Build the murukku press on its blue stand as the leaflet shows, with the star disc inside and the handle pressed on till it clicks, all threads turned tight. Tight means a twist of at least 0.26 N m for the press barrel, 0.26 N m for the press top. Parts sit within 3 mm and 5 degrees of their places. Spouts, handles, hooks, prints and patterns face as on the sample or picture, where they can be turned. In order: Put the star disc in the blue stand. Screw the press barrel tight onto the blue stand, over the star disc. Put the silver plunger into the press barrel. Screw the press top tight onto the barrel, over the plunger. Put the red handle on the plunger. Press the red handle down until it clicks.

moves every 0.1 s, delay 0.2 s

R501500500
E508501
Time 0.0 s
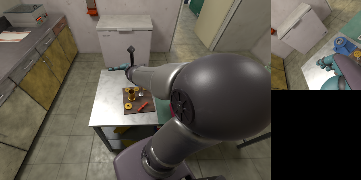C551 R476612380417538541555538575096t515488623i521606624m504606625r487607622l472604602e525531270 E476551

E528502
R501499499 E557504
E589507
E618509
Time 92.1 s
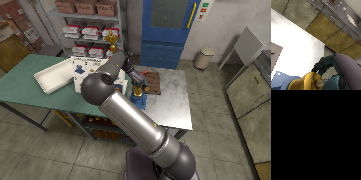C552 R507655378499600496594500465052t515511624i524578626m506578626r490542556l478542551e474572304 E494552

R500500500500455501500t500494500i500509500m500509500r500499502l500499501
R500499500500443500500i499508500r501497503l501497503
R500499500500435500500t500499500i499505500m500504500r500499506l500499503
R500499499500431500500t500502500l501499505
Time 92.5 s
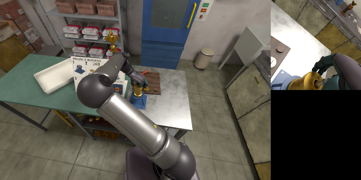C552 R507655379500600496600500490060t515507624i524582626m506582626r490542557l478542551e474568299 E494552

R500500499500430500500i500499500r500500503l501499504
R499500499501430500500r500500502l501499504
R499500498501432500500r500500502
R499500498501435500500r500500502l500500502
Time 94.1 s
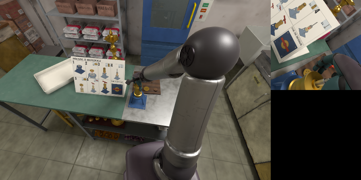C552 R505656379505600502454501589064t515507624i524586626m506587626r490540566l479539560e544539301 E494552

R501497499500453501500
R501497499500447501500
R502497499500442502500
R502498499500439502500
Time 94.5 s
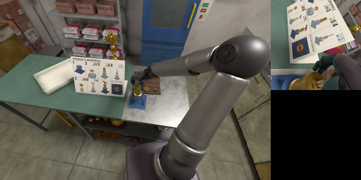C552 R505656378504600503420502560064t515507624i524586626m506587626r490540566l479539560e570550308 E494552

R503499498500435501500
R502500498500436501500
R502500498500453501500
R501500498500473500500
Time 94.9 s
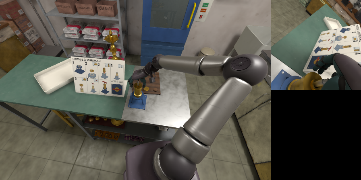C552 R505655378501600504400501505064t515507624i524586626m506587626r490540566l479539560e582566316 E494552

hold
R500500498
hold
hold
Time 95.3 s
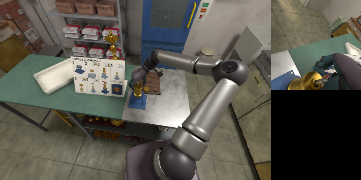C552 R505655378498600505407500464064t515507624i524586626m506587626r490540566l479539560e583575324 E494552

R500500499500501500500t500505500i500496500m500495500
hold
R500499499500502500500m500495500
Rt499504500i500496500m500494500
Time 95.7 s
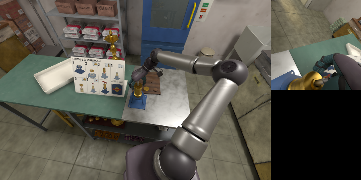C552 R505655378499600505407500464063t515508624i524585626m506586626r490540566l479539560e583575324 E494552

R500499499500502500500t500499500i500496500m500494500
R500499499500505500500i500495500m500498500
R500499499500516500500t500499500i500495500m500500499
R500500499500530500500t500501500i500499500m500498499
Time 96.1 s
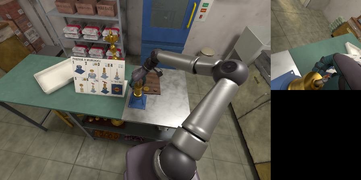C552 R505655378499600504406500466055t515510625i524580626m506579626r490540566l479539560e583575323 E494552

R500500500500547500500t500510499i499496499m500494498r500500499l500500499
R499500500500560500500t501519498i499492499m500490498r500500497l501500497
R499500500501568500500t502525496i499488498m499487497
R500500500501570500500r500500497
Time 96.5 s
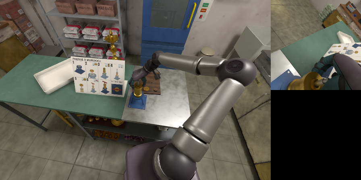C552 R505655378500600504400501492054t515510624i524578626m507579625r490540566l479539559e583569318 E494552

R500499500501562501500t502525496i499488498m500487497r500500497l501500497
R501499500502551501500m500487497
R501499500501542501500r500500497
R501499500501535500500r500501497l500500498
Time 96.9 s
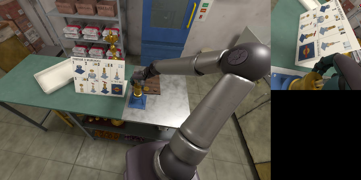C552 R505656379504600502421501561051t514512624i524577625m506578625r490540562l479539556e566548307 E494552

R501499500501530500500
R501499500501527500500e435489483
R501499499501525500500i498488498r500501498l500501498
R501499499500524500500
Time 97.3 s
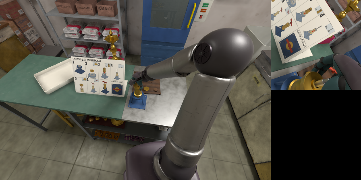C552 R505656379504600501454500589050t515512624i524577625m506577625r490541559l479539553e542538301 E494552

R501499499500524500500
R501499499500525499500r499501499l500501499e441505483
R501499499500528499500
R501499499500533499500
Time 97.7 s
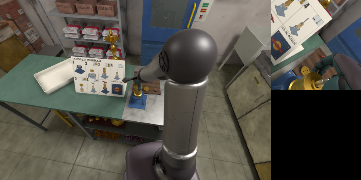C552 R506656379504600500483501599050t515512624i524577625m506578625r490541557l479540552e519537294 E494552

R502499500500539499500
R502499500501550499500e427529482
R502499499501560499500
R502499499501568499500
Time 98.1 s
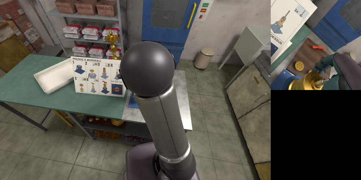C552 R506656379504600498515501599050t515512624i524577625m506578625r490542557l478541551e504541290 E494552

R502499499500571499500
R502499498500573499500
R502499498500573500500
R502499498500574500500
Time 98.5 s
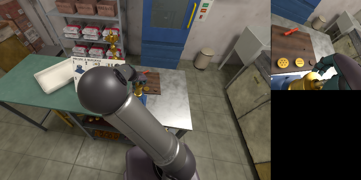C552 R507656379502600496575500566051t515512624i524577625m506577625r490542557l478541551e483553288 E494552

R502499497499570500500
R501499497499551500500
R501499497499529500500t511524496r500501499l500501500
Rt516524497
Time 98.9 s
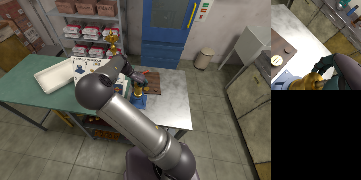C552 R507656379499600496599500483050t507512624i525577625m507578625r490542556l478541551e474570302 E494552

hold
Rt517524497
hold
R501499501500505501500t516526495i497485497m499486496
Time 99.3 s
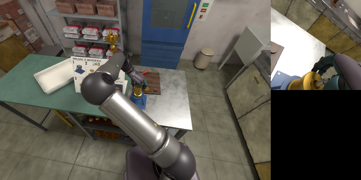C552 R507655378499600496595500468049t508513624i525577625m506577625r490543556l478542551e474571304 E494552

R501499501500511501500t515527495
R502500500500513501500i496485497
R501500499500510500500
hold
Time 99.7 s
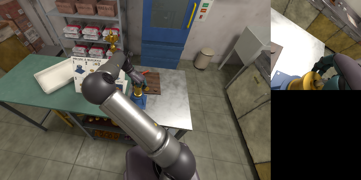C552 R507655378499600496593500464050t514512624i525577625m506577625r490543556l478542551e475572305 E494552

hold
hold
Rt507527495
Rt505521497i498490498m500489497
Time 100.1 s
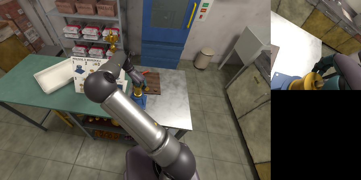C552 R507655378499600496590500457050t517512624i524577625m506578625r490543556l478542551e475573307 E494552

R501499498t502507500i499496500m500496500
R501498498t500499500i500501500m500501500
Rt500497500i500503500m500503500
R501496499t500495500i500505500m500505500
R501491499t499494500i499508500m500508500r500498504l501498503
R502484500t499497500i499507500m500506500r500499504l501497504
R502474500500499501500t499500500i499504500r500498507l500499504
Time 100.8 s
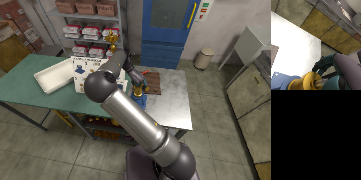C552 R507654378498600496590500456061t516507625i524583625m506583626r490542557l478542551e476572307 E494552

R504466503500496501500l500499503
R510464516500487501500r500500504
R517470532501476501500r500500502l501500502
R524483549501463501500m500499500r500500502l501500502
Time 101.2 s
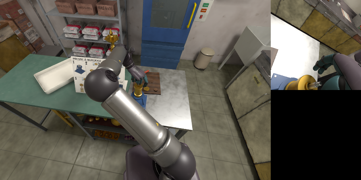C552 R507645380498600496592501460065t516507625i523587625m506587626r490541563l478539556e478568306 E494552

R528496559501454501500
R529506562502448502500r500500502l500500502
R528512561502445502500
R526516557502443502500
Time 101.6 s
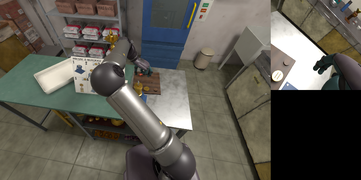C552 R514642394498600495600502497065t516507625i523587625m506586626r490541565l479539558e482566308 E494552

R524519554503443502500l501500501
R521522552504443502500
R520524550507444502500
R518526546512446502500
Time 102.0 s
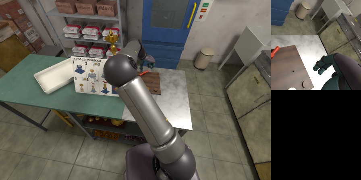C552 R523648415498600495578505562065t516507625i523587625m506586626r490541566l479539559e494562316 E494552

R516526542517448502500
R513525536519455501500e581496527
R511522530519462500500e586504525
R509522526518467500500e593514524
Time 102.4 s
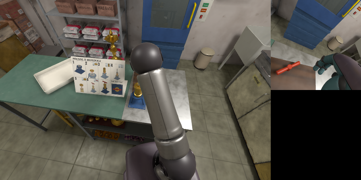C552 R527657430496600506531496595065t516507625i523587625m506586626r490541566l479539560e516559325 E494552

R507524524516469500500e606528523
R507526526514469500500e616547522
R507528528513468499500e619568519
R506529529512468500500e610590515
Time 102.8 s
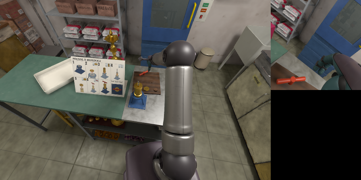C552 R529665438492598518499481598065t516507625i523587625m506586626r490541566l479539560e537562331 E494552

R504535530511467500500e592611511
R504539528510469500500e564618510
R504538522508475500500e537604506
R503532514506483500500
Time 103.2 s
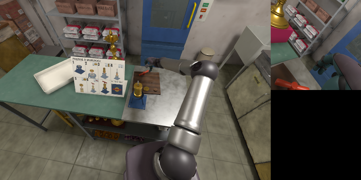C552 R528677449485595526459470586065t516507625i523587625m506586626r490541566l479539560e575596338 E494552

R501521506
R500511501502496501500
hold
hold
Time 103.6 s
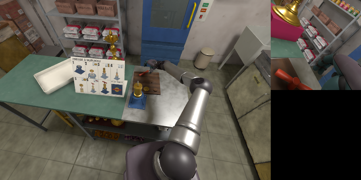C552 R529686452481594528447466578065t516507625i523587625m506586626r490541566l479539560e580615339 E494552

hold
R498505500t499503500i500497500m500496500
R496511502t499511500i500488500m500488500
R495516503t500511500m500488500
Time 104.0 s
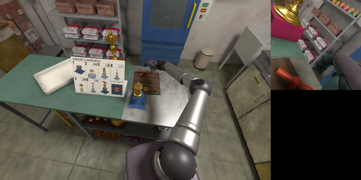C552 R529686452480594528447466578064t515507625i523586625m506585626r490541566l479539560e580616339 E494552

R495518504500501500500t500511500i500488500m500487500
R496516504t500510500i500489500m500494500
R497515503t500509500i500495500m500494500
R497511502t500503500i500495500
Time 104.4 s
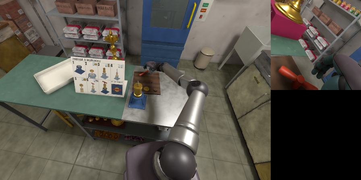C552 R527692454480594528448466578036t515520625i523572626m506571626r490541566l479539560e577621340 E494552

R498508501t500501500i500499500m500499500
R499504501t500506498i500495499m500496498r500500499l500500499
Rt500501500i500499500m500499500r500499500l500499500
Rt500508498i500496499m500495498r500500499l500500499
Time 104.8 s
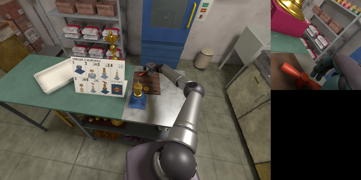C552 R527695455480594528448466578028t515525624i523567625m506568625r490541566l479539559e576624341 E494552

Rt501512497i499494498m500494498r500500497l500500497
Rt500499500i500501500m500501500r501500500l500500501
Rr500500501l500500501
Rt499492502m500505502
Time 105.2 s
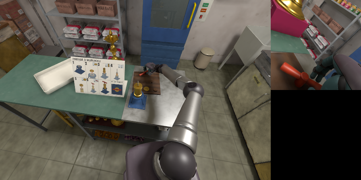C552 R527696455481594528448466578014t516533622i523562624m506563624r490540564l478539557e575624341 E494552

Rt500501501i501497501m500497501
R500499498500499500500
Rt500506500i500495500m500494500
R500499499t500505500i500493500m500494500
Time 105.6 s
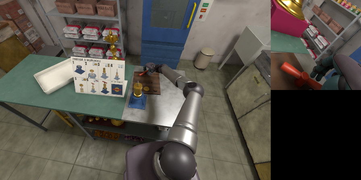C552 R527696455481594528448466578020t515529624i524564626m506564626r490540566l478539559e575624341 E494552

Rt500505500i500494500m500494500
Rt500499500i500494500m500497500
Rt500504499i499498499m500498499
Rt501510497i499497498m500497498r500500498l501500498
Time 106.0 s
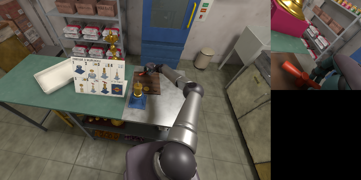C552 R527695455480594528447466578013t515531625i524559626m506560626r490540566l478539559e575624341 E494552

Rt501514495i499496497m500496497r500500497
Rt501513496l501501497
R500498499i499494498m500494497r500500497
R500491499r500500497l501500498
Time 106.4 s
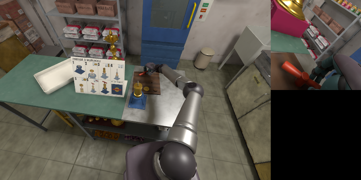C552 R527696455480594528447466578011t515533624i524559625m506560625r490540564l479539557e575625341 E494552

R500482498l500500498
R500470497500502500500r500500497l500500498
R499458496500504499500
R498445492499507499500r500501497l500501498
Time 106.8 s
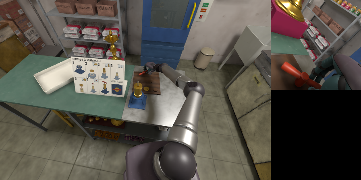C552 R526693455480594528447466578011t515533624i524559625m507560625r490540561l479540555e576623341 E494552

R497435487499510499500
R495429478499512500500
R494429470499514500500t502512497r500501498l500501498
R493432462499516500500
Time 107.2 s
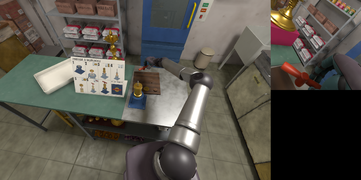C552 R526675452483594529453467582011t515533624i524559625m507560625r490541558l478541553e577605339 E494552

R492437455499517499500
R492442449499518499500m499494498r499501499
R491446443499518499500
R490452438500519500500
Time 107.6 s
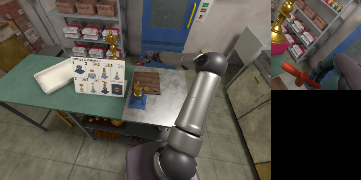C552 R523652439490595531470468590011t515533624i524559625m507560625r490542556l478542551e563565328 E494552

R489457435500519500500
R490465436500517500500
R490471440500515500500e434466439
R491477443501514500500e445476442
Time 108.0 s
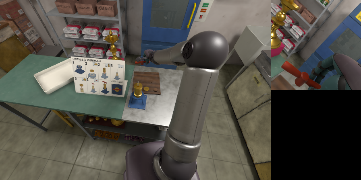C552 R520638419496595532488468594011t515533624i524559625m506559625r490542556l478542551e539543309 E494552

R490482444501513500500e454482443
R490486444501512500500e464486444
R489491440500511500500e477488445
R488496435500510500500
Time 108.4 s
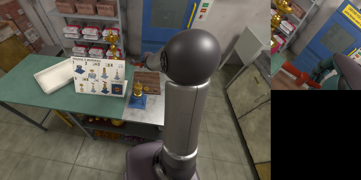C552 R517631401501594534503466594011t515533624i524559625m506559625r490542556l478542551e523535290 E494552

R489504437500509499500
R491512447499507499500
R494513464
R496510481
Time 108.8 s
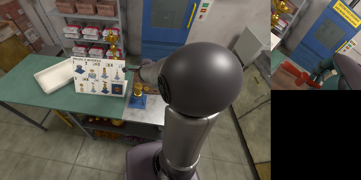C552 R514631382504594535514465593011t515533624i524559625m506559625r490542556l478542551e523532275 E494552

hold
hold
R500500499500500500500
hold
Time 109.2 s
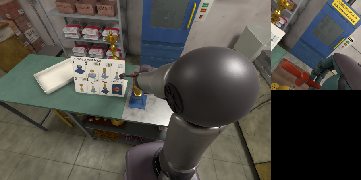C552 R513633378505594534515466593011t515533624i524559625m506559625r490542556l478542551e524532273 E494552

hold
R501503499498499500500
R501507499497498500500
R501510499496497500500
R501511499495497501500
R500510499
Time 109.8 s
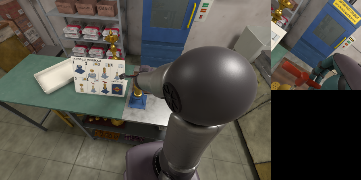C552 R513635377505595532514468594011t515533624i524559625m506559625r490542556l478542551e523532275 E494552

R501509499
R501508499
R501507499
R500506499
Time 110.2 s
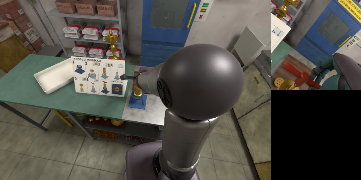C552 R512638377504596528512471595011t515533624i524559625m506559625r490542556l478542551e522532276 E494552

R501504499
hold
hold
hold
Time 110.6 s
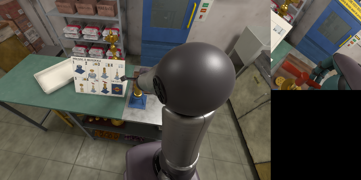C552 R512640377504596528512472595011t515533624i524559625m506559625r490542556l478542551e521533278 E494552

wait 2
R501499499t501509498i499495499m500496499
R501498499t500503499i500498499m500499499
Rt500499500i500501500m500501500
R501496498t500497500i500503500m500503500
R500492497t500495500i500505500m500505500
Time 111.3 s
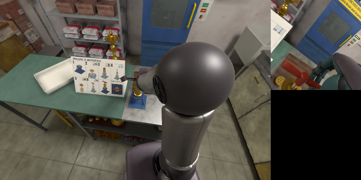C552 R513640377504596528512472595012t515533625i524559626m506560626r490542556l478542551e521533278 E494552

R499488496501500500500t500488500i500513500m500512500r500500503l500498504
R494482497502500500500t500491500i500511500r500499504l500499503
R489478500503500500500m500507500r500498507l501498506
R485481502503500500500i499502500r500499504
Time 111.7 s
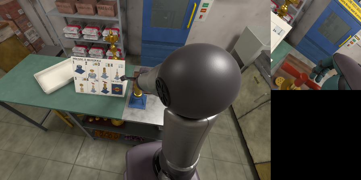C552 R512638377504596528512471595023t515527625i524565626m506566625r490542557l478541552e522532276 E494552

R484488504503500500500r500501504l500500503
R488495503r500500502l500500502
Rr500500502
hold
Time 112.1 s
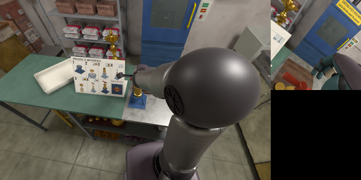C552 R508632377504595531512468594037t515521625i524573626m506572625r490541563l478539557e523532273 E494552

Rr500499501l501500501
Rr500499501
hold
Rr500500501
hold
R502500499
hold
